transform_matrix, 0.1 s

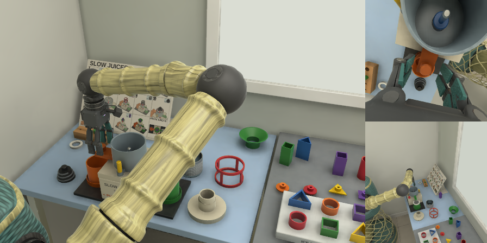R 630 24 172, -1 -1 -100, -100 0 1, 62. Base. Camera -293 -594 926, 80 28 -53, 32 -95 -1
matrix: 0.003 -1.000 -0.012 0.630 -1.000 -0.003 -0.014 0.024 0.014 0.012 -1.000 0.172; gripper: 0.062
base: 0.000 0.000 0.000

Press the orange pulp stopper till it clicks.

matrix: -0.004 -0.992 -0.126 0.632 -1.000 0.006 -0.014 0.026 0.015 0.126 -0.992 0.168
